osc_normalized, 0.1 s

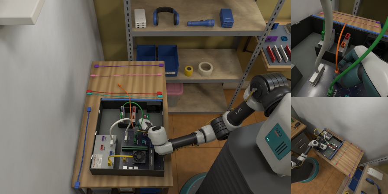R 457 -407 46, 47 -15 -87, -25 -97 3, 2, tips 15 34 124, 16 57 126, 7 44 66, -10 41 58, -21 41 52. Base. Camera 579 215 1215, -16 -57 -81, -96 28 0

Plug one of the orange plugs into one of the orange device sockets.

[-0.004, 0.002, 0.000, 0.000, 0.000, 0.000, 1.00, 0.003, 0.006, -0.006, 0.003, -0.006, -0.006, 0.000, 0.004, -0.007, 0.000, 0.000, 0.000, 0.000, 0.000, 0.000, 0.000, 0.000, 0.000]
